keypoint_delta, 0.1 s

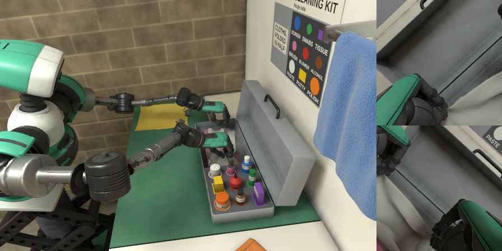R 80 653 782, 36 93 7, 90 -37 24, 0, tips 15 32 124, 21 48 125, 8 47 126, -13 47 122, -28 49 109. L 99 647 968, 37 93 0, -92 37 8, 0, tips 16 -37 123, 22 -48 125, 3 -44 124, -13 -47 122, -28 -49 109. Base. Camera 707, -5 55 84, 100 10 0

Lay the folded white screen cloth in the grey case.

R504502500507498501499501499t504532486i497481491m497490494l500500500 L504504501504498499504497499t504470485i497518491m502506496r500499500l500500500 B500500500
